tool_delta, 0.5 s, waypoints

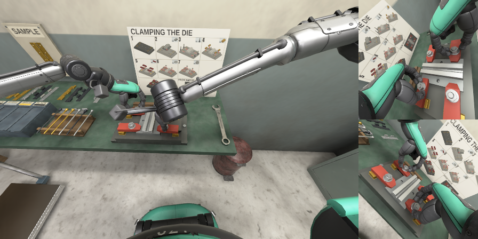R -52 343 267, 1 100 0, -21 0 98, 22, tips 15 28 124, 24 66 125, 6 65 125, -10 43 56, -22 42 51. L -173 344 354, 0 100 0, -77 0 -64, 23, tips 16 -28 124, 24 -65 125, 7 -66 125, -10 -43 57, -22 -42 52. Base. Camera 427, 1 76 65, 100 -1 0

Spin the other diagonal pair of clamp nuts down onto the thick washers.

R499499500500500406503t500498500i499501500m500501500r500498509l500499507 L501498499499500397503t499501500i500498500m499499500r500502508l500501505 B500500500
